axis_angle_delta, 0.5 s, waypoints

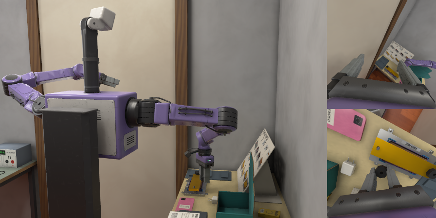R 423 -384 874, 0 0 -100, 73 68 0, 30. L 533 150 1332, 54 -78 -32, -77 -61 20, 94. Base. Camera -1095 -721 1446, 93 34 -14, 34 -94 -1

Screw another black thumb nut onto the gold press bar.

right position: -3.9 4.2 -0.8; rotation: 0.00 0.01 1.00 36.5; gripper: 2.4
left position: 0.0 0.0 0.0
base: 0.0 0.0 0.0
